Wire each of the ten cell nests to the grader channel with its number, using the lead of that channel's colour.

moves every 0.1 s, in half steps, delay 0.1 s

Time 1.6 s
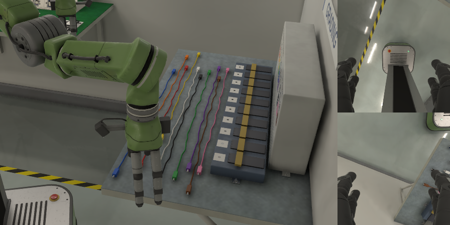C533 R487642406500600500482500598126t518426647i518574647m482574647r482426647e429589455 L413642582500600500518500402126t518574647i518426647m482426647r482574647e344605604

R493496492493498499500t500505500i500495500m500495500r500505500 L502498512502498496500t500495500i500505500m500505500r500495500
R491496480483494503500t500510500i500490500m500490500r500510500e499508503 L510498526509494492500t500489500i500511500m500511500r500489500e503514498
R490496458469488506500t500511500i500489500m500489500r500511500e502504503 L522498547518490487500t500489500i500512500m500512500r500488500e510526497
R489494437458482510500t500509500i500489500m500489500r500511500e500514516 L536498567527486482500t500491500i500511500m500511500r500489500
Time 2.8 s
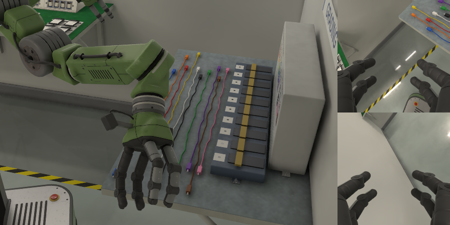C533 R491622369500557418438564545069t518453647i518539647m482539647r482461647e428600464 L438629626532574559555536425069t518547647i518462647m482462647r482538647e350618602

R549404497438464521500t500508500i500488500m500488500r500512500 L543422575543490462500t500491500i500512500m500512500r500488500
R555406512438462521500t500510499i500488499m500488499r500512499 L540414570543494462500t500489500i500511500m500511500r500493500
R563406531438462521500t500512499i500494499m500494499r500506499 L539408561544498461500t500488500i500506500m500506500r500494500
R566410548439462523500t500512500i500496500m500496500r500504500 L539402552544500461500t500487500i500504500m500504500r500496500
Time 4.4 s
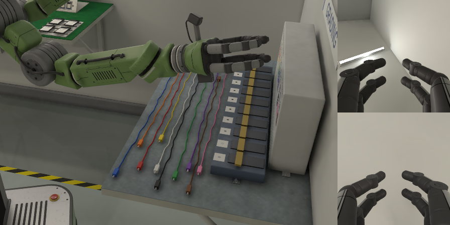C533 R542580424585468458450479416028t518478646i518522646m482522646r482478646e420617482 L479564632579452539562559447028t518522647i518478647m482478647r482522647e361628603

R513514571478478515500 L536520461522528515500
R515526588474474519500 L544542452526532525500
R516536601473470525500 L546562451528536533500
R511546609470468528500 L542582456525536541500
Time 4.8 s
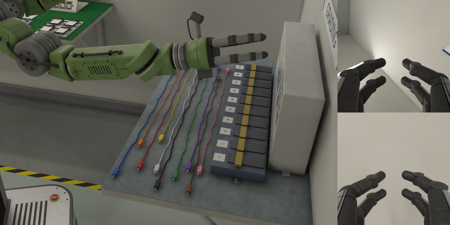C533 R546585442594474478469460414028t518478646i518522646m482522646r482478646e417611485 L489571622591460514541575448028t518522647i518478647m482478647r482522647e359621603

R504556613468466529500e492484509 L532598463523532544500e502424503
R496564610471464530500e493500508 L523608475520528548500e513472506
R489572605472466532500 L516618488518524552500
R479578601471468535500 L504620502516520553500e517496509
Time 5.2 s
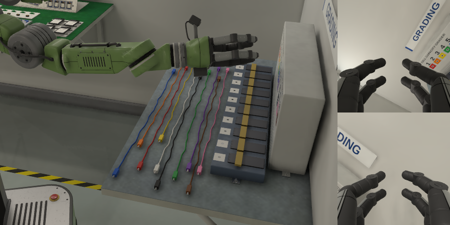C533 R547599466600494505501438422028t518478646i518522646m482522646r482478646e412608489 L496592614599491488503590457028t518522647i518478647m482478647r482522647e359606604

R469580596471468535500 L490616510515516554500e518516508
R459582586472468536500 L480612521514512552500e519522510
R450584579473468538500 L471608526514508552500e520522511
R441586570473468538500 L462602531513506550500e520520511
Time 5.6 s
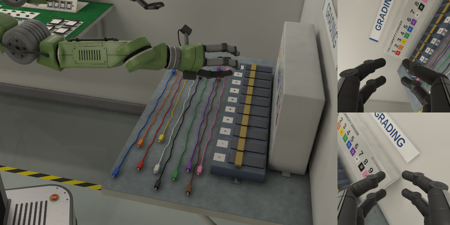C533 R540618486594523526534428440028t518478646i518522646m482522646r482478646e408607492 L494619617593530479465588468028t518522647i518478647m482478647r482522647e362608606

R434588563473470538500 L456598536513504550500e520510511
R425586554473472541500e492496507 L448592541513504550500e518496511
R416584543471474542500 L440586548513502550500
R408582532469476543500 L433580552513500550500e516498512
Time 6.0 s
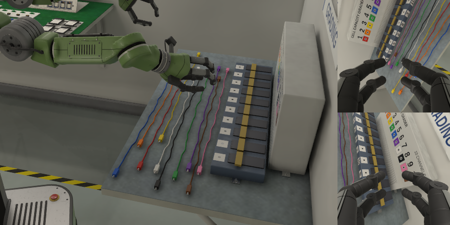C533 R524638499576555536565433465028t518478646i518522646m482522646r482478646e403606496 L484641625575563480434571477028t518522647i518478647m482478647r482522647e365610608

R402576521469476543500e491498508 L427570553514500549500e517500513
R395570509467476544500 L422562558514498549500
R391562498466478545500 L419556560513498548500
R385554485464480546500e477504513 L416546562515498547500
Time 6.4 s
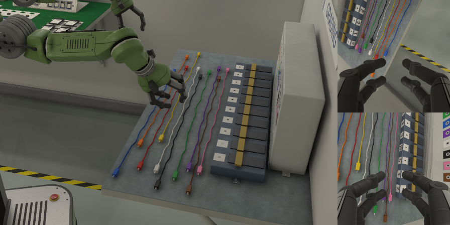C533 R502656502548582530587452493028t518478646i518522646m482522646r482478646e397606499 L467657637548587488413545481028t518522647i518478647m482478647r482522647e368609610

R387542475463482544500e479508512 L413538561517496546500e509494508
R397528469464484539500e481512511 L420524557515496542500e514498513
R415516468468488532500e486508508 L434516549513498534500e513498511
R441508474477492525500e491504505 L454508533508498523500e509498508
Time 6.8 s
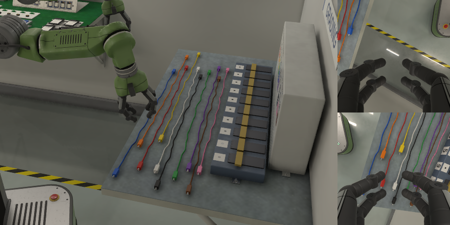C533 R478665496519598510597480513028t518478646i518522646m482522646r482478646e391607501 L449664650519598498403518482028t518522647i518478647m482478647r482522647e370608613

R465502483487494514500 L473504518505498513500
R486500492494498506500 L488502507
R496498498
L499498498501500502500
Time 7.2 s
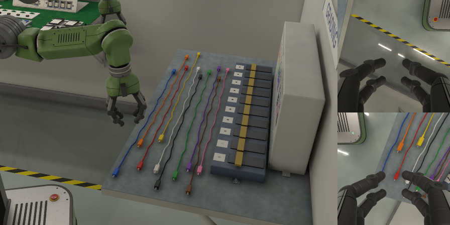C533 R472666492510599502598490518028t518478646i518522646m482522646r482478646e389608502 L444666654510599501402510482028t518522647i518478647m482478647r482522647e371608614

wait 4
R497498499 L497498499
hold
L497498499
hold
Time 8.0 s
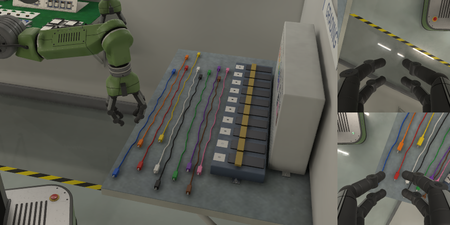C533 R472665492510599502598490518028t518478646i518522646m482522646r482478646e389608502 L444665654510600502402510482028t518522647i518478647m482478647r482522647e371608614

hold
B501500499
B505501496
B513502490
B522503483
B530504477
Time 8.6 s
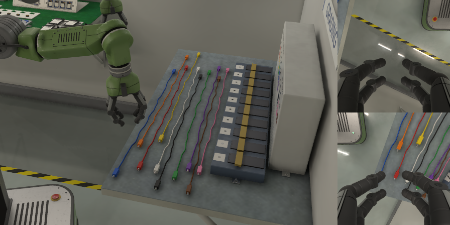C533 R472665491510599502598489516028t518478646i518522646m482522646r482478646e391608502 L446665653510599502402510483028t518522647i518478647m482478647r482522647e374608614

B537505472
B543505467
B548505463
B551506460
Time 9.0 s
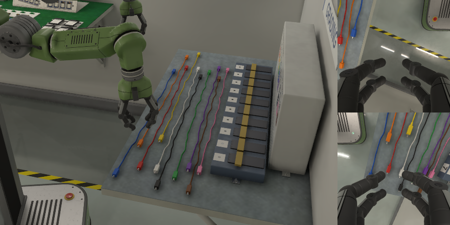C533 R482665485510599501599490508028t518478646i518522646m482522646r482478646e401608503 L470665649510600501401510491028t518522647i518478647m482478647r482522647e394608616

B554506458
B556506457
B556506457
B555506458
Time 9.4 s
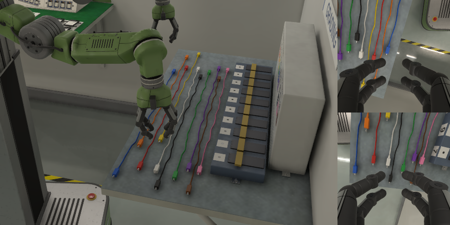C533 R496665474510599499599490496028t518478646i518522646m482522646r482478646e417608502 L504665638510600500401510503028t518522647i518478647m482478647r482522647e424608615

B552506460
B549506463
B543505466
B538504471
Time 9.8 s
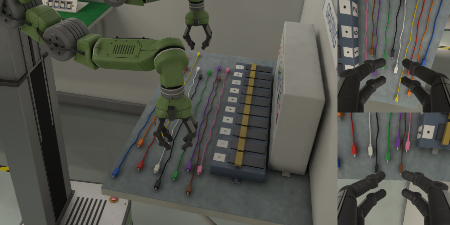C533 R508666462510599498598490484028t518478646i518522646m482522646r482478646e433608499 L536666624509600499402509515028t518522647i518478647m482478647r482522647e453608610

B531504476
B523503482
B515502488
B507501494
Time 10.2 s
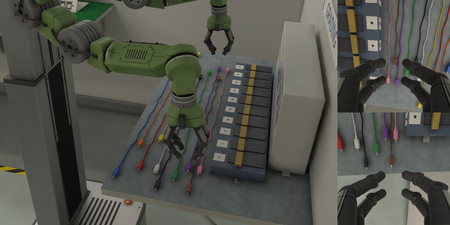C533 R514666454510600498597490477028t518478646i518522646m482522646r482478646e442608496 L554666613509600498403509523028t518522647i518478647m482478647r482522647e470608605

hold
hold
hold
hold
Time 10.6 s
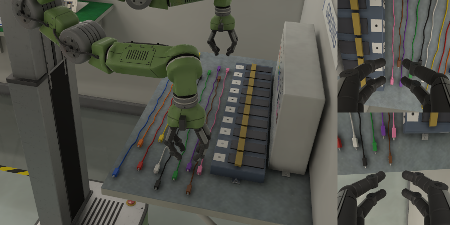C533 R514665453510599497596490476028t518478646i518522646m482522646r482478646e443608496 L555665611510600498403510524028t518522647i518478647m482478647r482522647e473608605

hold
hold
hold
hold
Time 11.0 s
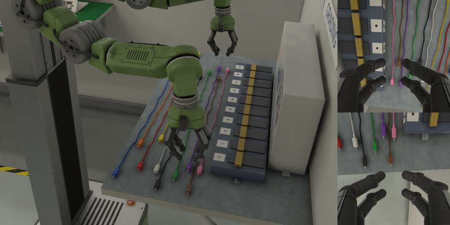C533 R515666453510599497596490475028t518478646i518522646m482522646r482478646e443608495 L556666611509600498403510524028t518522647i518478647m482478647r482522647e473608605

hold
R499508505 L497508502
R503522510501500502500 L499522505501500502500
R506540515501500506500 L499542510503500505500
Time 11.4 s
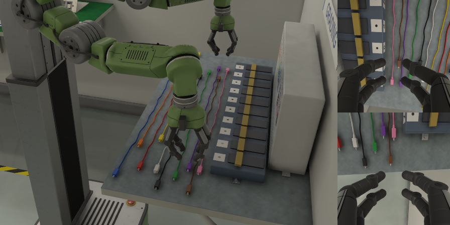C533 R514666453510599497596490475028t518478646i518522646m482522646r482478646e443608496 L556666611510600498403510524028t518522647i518478647m482478647r482522647e473608605

R510556522501498506500 L501558513501500506500
R509570527502498508500 L500570516502500508500
R510574529502498508500 L496574518502500508500
R508564526501500506500 L496564516503500505500
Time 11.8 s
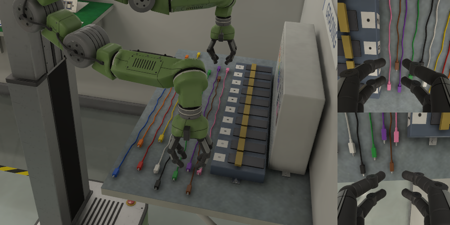C533 R516678457505600499597495476028t518478646i518522646m482522646r482478646e446611495 L556678614504600499403504524028t518522647i518478647m482478647r482522647e476611606

R506550522500500504500 L497550511502500503500
R502534515 L497532506
R500518509 L498516504
R499506503500500500500
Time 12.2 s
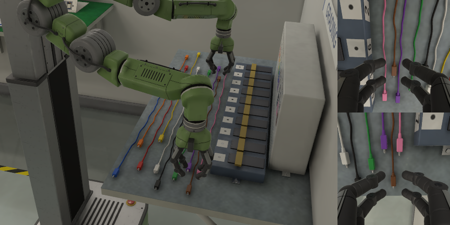C533 R518689462500600499597500477028t518478646i518522646m482522646r482478646e449614495 L555690617500600500403500524028t518522647i518478647m482478647r482522647e479614606

L497500499501500502500
hold
L498498501500500500500
R497500499 L498500501
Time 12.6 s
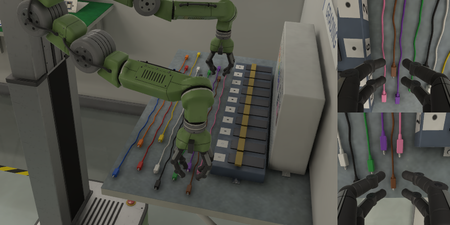C533 R518690462500600499597500477028t518478646i518522646m482522646r482478646e449614495 L555690617500600501403500524028t518522647i518478647m482478647r482522647e480614606

R496512500 L497512502
R497526502500498500500 L494526501
R497536502 L496536500
R498538501 L497538502
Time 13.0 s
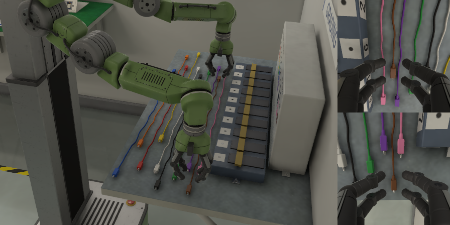C533 R518693462500600499597500477028t518478646i518522646m482522646r482478646e449615495 L555693617500600500403500524028t518522647i518478647m482478647r482522647e480615606

R497534499500500500500 L497534502
R498526501 L497528502
R498518501 L498518501
R497512499 L497510499
